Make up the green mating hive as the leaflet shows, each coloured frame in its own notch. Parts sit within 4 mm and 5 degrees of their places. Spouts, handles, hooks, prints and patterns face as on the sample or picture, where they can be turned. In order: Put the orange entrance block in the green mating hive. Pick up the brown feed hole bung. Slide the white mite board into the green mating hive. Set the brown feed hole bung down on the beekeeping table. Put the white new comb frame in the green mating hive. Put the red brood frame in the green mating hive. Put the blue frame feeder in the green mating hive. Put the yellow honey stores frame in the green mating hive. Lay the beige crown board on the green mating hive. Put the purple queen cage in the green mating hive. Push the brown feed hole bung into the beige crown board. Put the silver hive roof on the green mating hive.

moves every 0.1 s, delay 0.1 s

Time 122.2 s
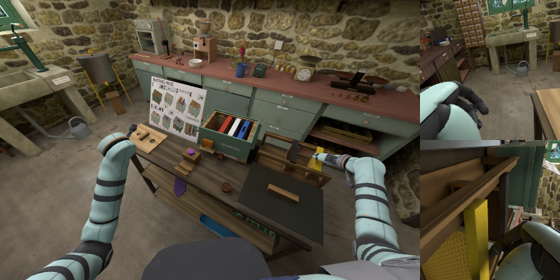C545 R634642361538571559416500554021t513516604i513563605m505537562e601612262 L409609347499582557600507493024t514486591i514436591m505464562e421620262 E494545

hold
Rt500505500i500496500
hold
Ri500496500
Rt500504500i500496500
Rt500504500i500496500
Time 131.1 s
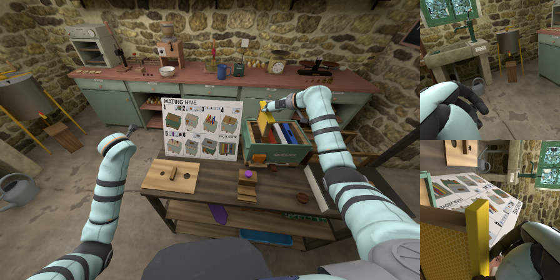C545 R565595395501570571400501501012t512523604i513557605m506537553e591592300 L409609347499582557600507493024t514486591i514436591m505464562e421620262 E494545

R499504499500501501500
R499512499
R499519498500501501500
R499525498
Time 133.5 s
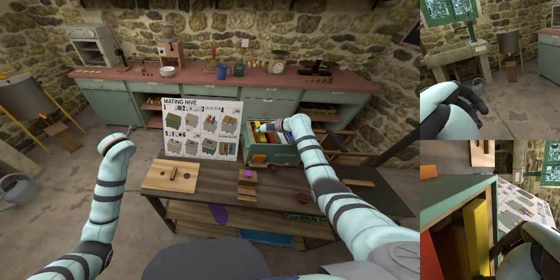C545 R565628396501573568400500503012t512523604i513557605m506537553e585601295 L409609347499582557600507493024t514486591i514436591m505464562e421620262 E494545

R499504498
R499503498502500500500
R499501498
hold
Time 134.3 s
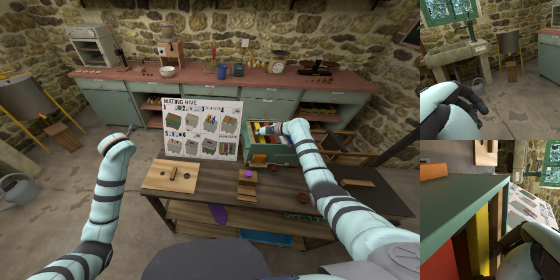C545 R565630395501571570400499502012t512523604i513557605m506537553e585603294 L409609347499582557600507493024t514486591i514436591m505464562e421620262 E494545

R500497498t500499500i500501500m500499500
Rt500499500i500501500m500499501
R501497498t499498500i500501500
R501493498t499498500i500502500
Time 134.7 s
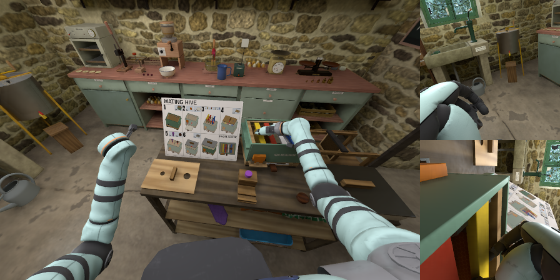C545 R566630395501571570400500502015t513521604i513559605m506537553e585603294 L409609347499582557600507493024t514486591i514436591m505464562e421620262 E494545

R500487499t499495500i500505500m500500501
R499480499t500495500m500500505
R499475499i500502500
R499478499t501499500m500500505e501496504
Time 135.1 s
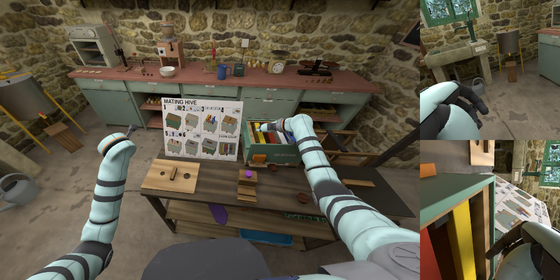C545 R566622395501571570400500503022t512516604i513564605m506536557e587601295 L409609347499582557600507493024t514486591i514436591m505464562e421620262 E494545

R499485499m499500504
R499492499m499500504
hold
R500498498m500500501
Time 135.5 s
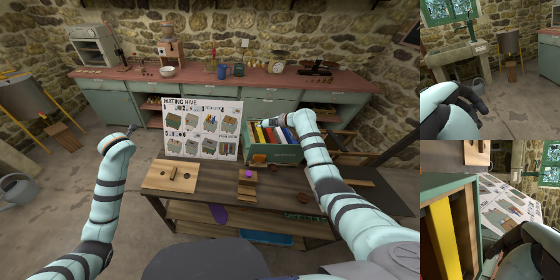C545 R566619395501571570400500502022t513516604i513563605m505536562e587600295 L409608347499582557600507493024t514486591i514436591m505464562e421620262 E494545

hold
R500497498
R499491499
R497484498
R491480496
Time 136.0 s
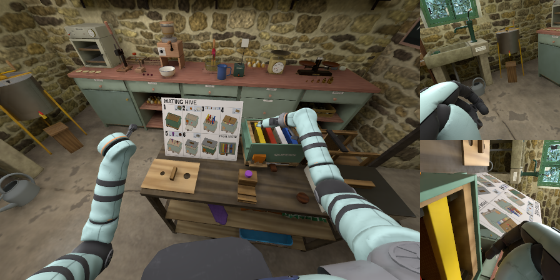C545 R566616395501571570400499503022t513516604i513563605m505536562e588600296 L409608347499582557600507493024t514486591i514436591m505464562e421620262 E494545

R483481493
R472492489500501500500
R462504486
R456512484
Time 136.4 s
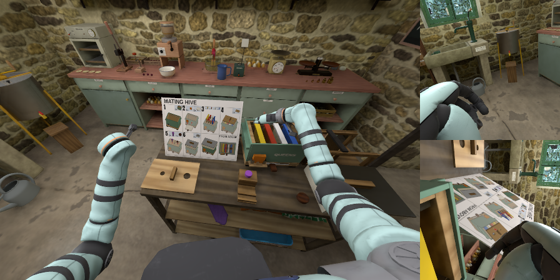C545 R556612392502571570400500504022t513516604i513563605m505536562e586603294 L409608347499582557600507493024t514486591i514436591m505464562e421620262 E494545

R454516484500501500500e478520490
R454517483e475520490
R454517483e476517489
R454517483500500500500e476515490
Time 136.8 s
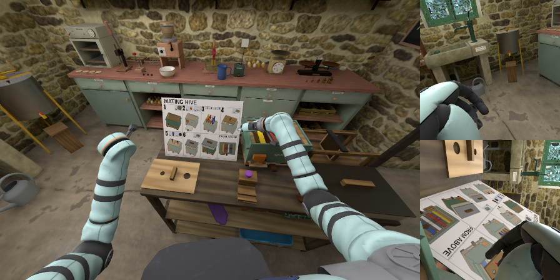C545 R536619385503571570400500505022t513516604i513563605m505536562e576611289 L409608347499582557600507493024t514486591i514436591m505464562e421620262 E494545

R454518483500501500500e474514489
R455517483e473514489
R454517483500501500500e479509492
R454517483e486505495
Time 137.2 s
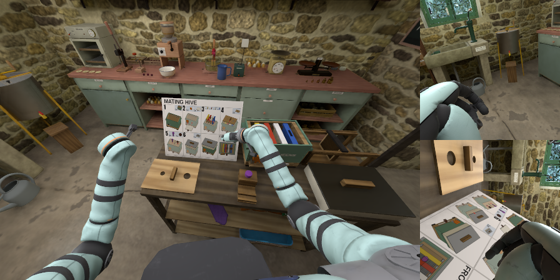C545 R516628378504571570400500506022t513516604i513563605m505536562e565617285 L409609347499582557600507493024t514486591i514436591m505464562e421620262 E494545

R455517483e490501499
R455517483500501500500e493498504
R455517483e492496507
R455517483e489495509
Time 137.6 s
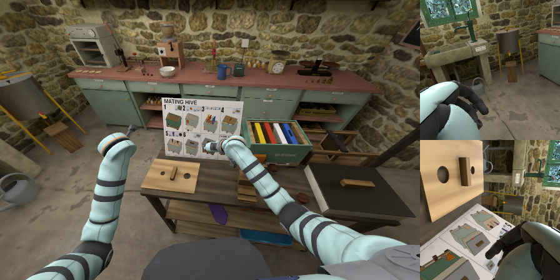C545 R495636371506571570400501508022t513516604i513563605m505536562e561617285 L409609347499582557600507493024t514486591i514436591m505464562e421620262 E494545

R455517483500500501500e486494511
R455518483500501500500e482493511
R455517483e476492510
R455516483e468495502
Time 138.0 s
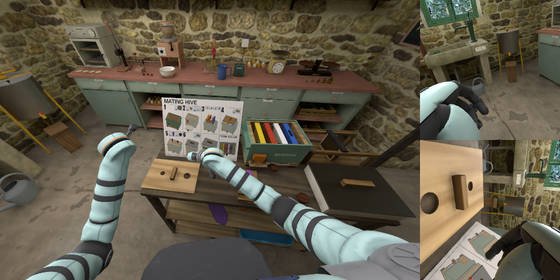C545 R475645363507571570400501510022t513516604i513563605m505536562e552614289 L409608347499582557600507493024t514486591i514436591m505464562e421620262 E494545

R456516483500501501500e462498495
R458516484e463494496
R463514485500500500500e469488504
R473510489e478487507
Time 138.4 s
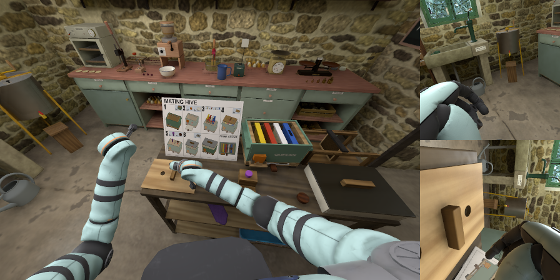C545 R458652357508571570401500511022t513516604i513563605m505536562e540613288 L409609347499582557600506493024t514486591i514436591m505464562e422620262 E494545

R483506493e485490506
R493502496e492494504
hold
hold
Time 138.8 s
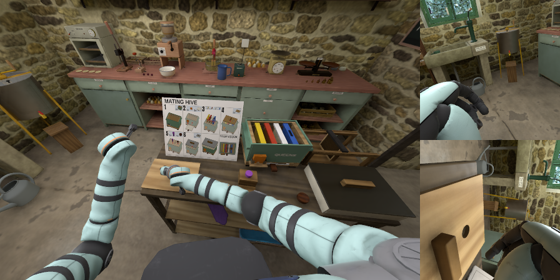C545 R449656354508571570401501511022t513516604i513563605m505536562e533608290 L409609347499582557600506493024t514486591i514436591m505464562e422620262 E494545

hold
R501498499
hold
hold
R503498500
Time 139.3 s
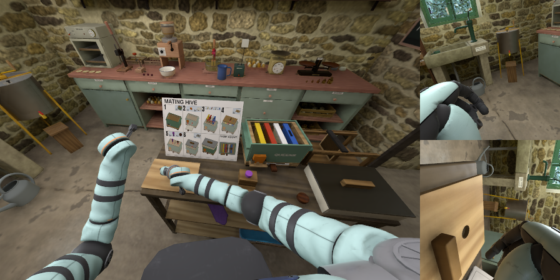C545 R449656354508571570401500510022t513516604i513563605m505536562e533608290 L409609347499582557600506493024t514486591i514436591m505464562e422620262 E494545

hold
hold
hold
R501504499500501500500
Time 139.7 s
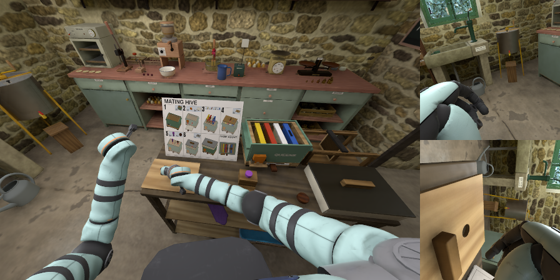C545 R449656354508571570401500510022t513516604i513563605m505536562e533608290 L409609347499582557600506493024t514486591i514436591m505464562e421620262 E494545

R501511499e495497502
R500518500e493495504
R501522501e490494502
R501518500e490494501
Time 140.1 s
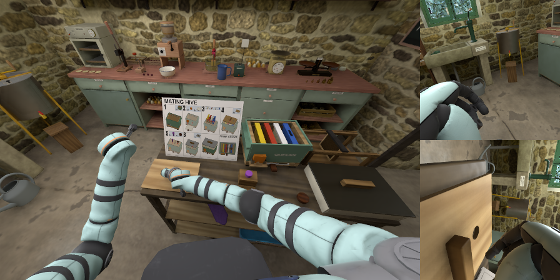C545 R449664355508571570401500511022t513516604i513563605m505536562e530607291 L409608347499582557600506493024t514486591i514436591m505464562e422620262 E494545

R501511499e493495500
R502505499e496497500
hold
hold
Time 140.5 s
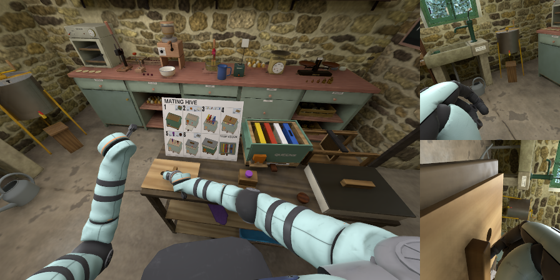C545 R449667355508571570401500511022t513516604i513563605m505536562e528606291 L409609347499582557600506493024t514486591i514436591m505464562e422620262 E494545

R501498499
Rt500502500i500497500
Rt500505500i500495500
hold
Rt500504500i500495500
Rt500504500i500495500
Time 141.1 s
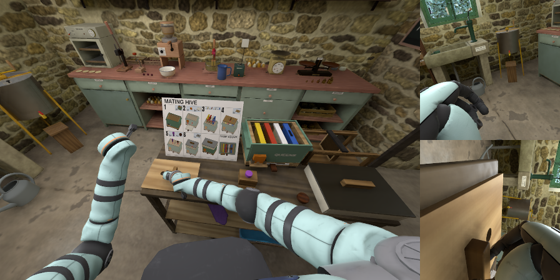C545 R449667355508571570401500511016t513520604i513560605m505536562e528606291 L409609347499582557600506493024t514486591i514436591m505464562e422620262 E494545

Ri500495500
Rt500504500i500495500
Rt500504500i500499500
Rt500504500
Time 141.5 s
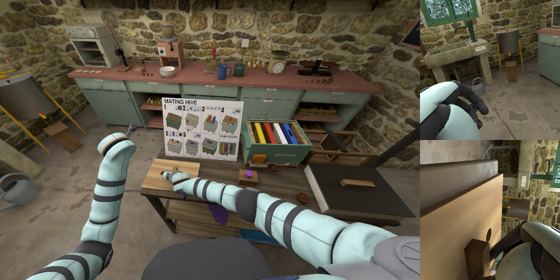C545 R449667355508571570401500511010t513524604i513555606m505536562e528606291 L409609347499582557600506493024t514486591i514436591m505464562e422620262 E494545

Rt500504499i501494498
Rt501513496i503483495m500500498
Rt502522491i504475489m500500497
Rt502524489i504474488
Rt502525489m500500497
hold
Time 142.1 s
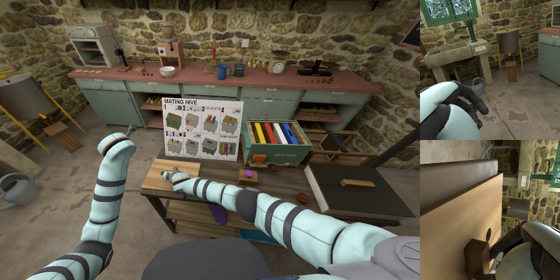C545 R449667355508571570401500511006t513526604i514552605m505536559e528606291 L409609347499582557600506493024t514486591i514436591m505464562e422620262 E494545

Rm500500497
hold
R501497499
R501490499t503524490m500500498e505498506
R502482499e511497510
R506476500e517499510
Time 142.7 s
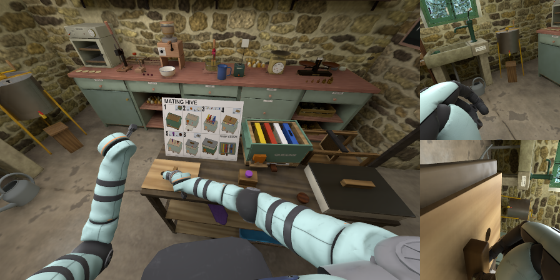C545 R450665355508571570401501511006t514526604i515552605m505536555e531605293 L409609347499582557600506493024t514486591i514436591m505464562e422620262 E494545

R512471502m500501498
R524469505500500501500
R535469508
R542470510
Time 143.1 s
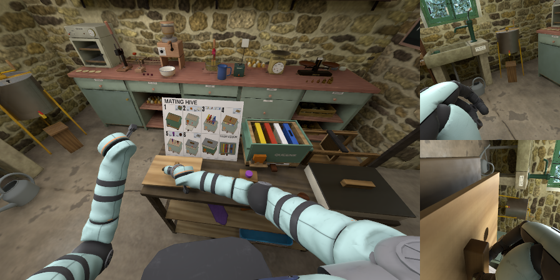C545 R457653356508571570401500511007t514526604i515552605m505537553e546606298 L409609347499582557600506493024t514486591i514436591m505464562e422620262 E494545

R545470511500499501500
R545469512
R545468512499499500500
R544468512
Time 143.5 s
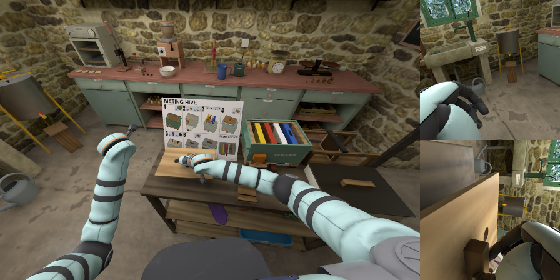C545 R476641361506572570400499510007t514526604i515552605m505537553e566601303 L409609347499582557600506493024t514486591i514436591m505464562e421620262 E494545

R544469512
R545469512500500501500
R545469512e540469505
R545468512500499500500e538466503
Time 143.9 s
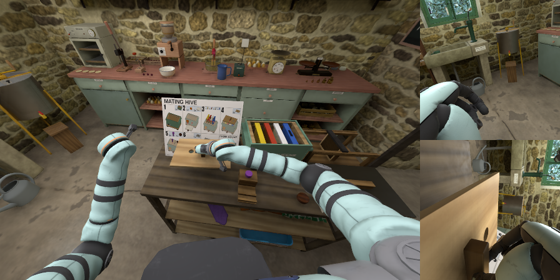C545 R495628367506572569400499509007t514526604i515552605m505537553e584590305 L409609347499582557600506493024t514486591i514436591m505464562e421620262 E494545

R544468512e536466500
R544468512499500501500
R544468512499500501500
R544468512
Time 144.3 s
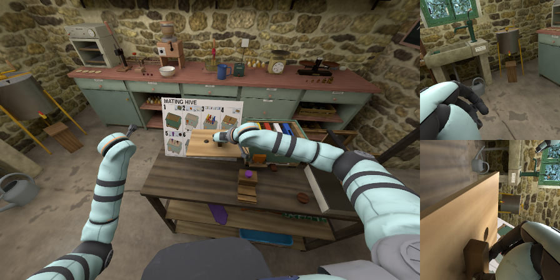C545 R514615372504573568400499508007t514526604i515552605m505537553e599574304 L409608347499582557600507493024t514486591i514436591m505464562e421620262 E494545

R545468512500499501500t504524490i503475489
R544468511
R543468511
R543468511500500500500
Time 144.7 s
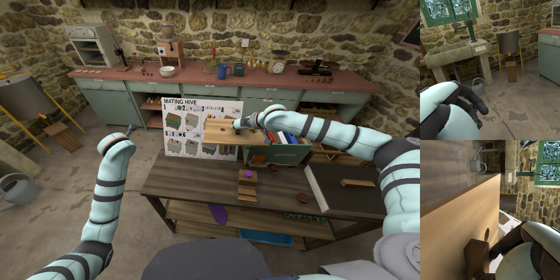C545 R534602378503573568400498506007t515526604i513552605m505537553e610559298 L409608347499582557600507493024t514486591i514436591m505464562e421620262 E494545

R544468511
R543469511499499500500
R542469510
R542469510
